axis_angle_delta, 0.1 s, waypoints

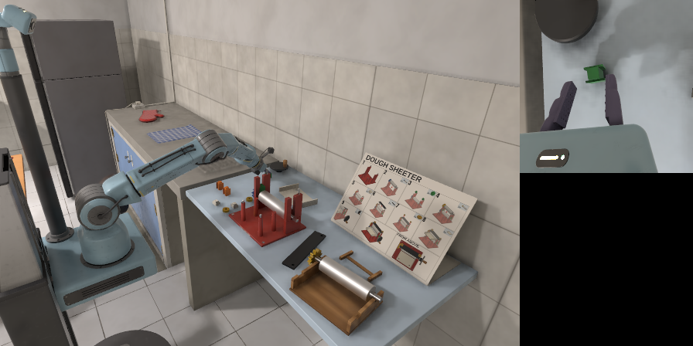R 836 172 48, 72 8 -69, 11 -99 1, 43. Base. Camera -29 -1004 752, 51 74 -44, 82 -57 1

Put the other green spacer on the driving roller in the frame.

position: 1.0 0.3 -1.9; rotation: -0.36 -0.86 0.38 0.2
base: 0.0 0.0 0.0
